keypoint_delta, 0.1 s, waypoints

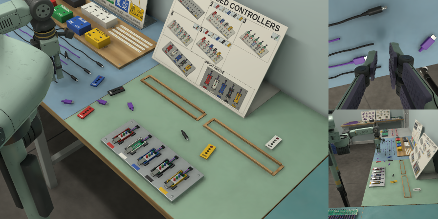R -357 941 1152, 1 100 0, 47 -1 -88, 18. Base. Camera 1006, 0 69 72, 100 0 0

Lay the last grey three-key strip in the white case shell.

R411505588502499504495500501 B500500500
